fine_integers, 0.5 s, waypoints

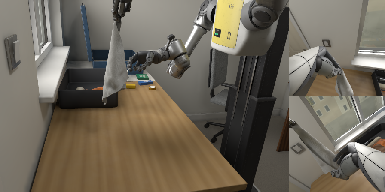R 585 104 298, 59 70 -40, 76 -65 0, 27, tips 15 29 135, 25 72 136, 7 72 135, -11 43 72. L 669 148 501, 23 -39 -89, -87 -49 0, 0, tips 17 -44 135, 21 -54 136, 7 -49 135, -11 -46 60. Base. Camera 791 1065 551, -24 -90 -36, -97 23 5
58470,10409,29816,-20940,-9689,-13641,2690,1494,2881,13460,2541,7186,13554,672,7197,13540,-1067,4346,7151,66900,14838,50137,24596,-14335,5922,0,1731,-4360,13501,2128,-5426,13557,675,-4862,13459,-1106,-4624,6019,0,0,0

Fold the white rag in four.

58877,11108,29677,-21120,-9516,-13676,2662,1466,2906,13455,2544,7238,13556,674,7187,13542,-1069,4345,7160,66853,14838,50184,24602,-14341,5925,0,2103,-7436,12086,2100,-3713,12833,470,-3718,12694,-1102,-4581,6032,1,-4,1
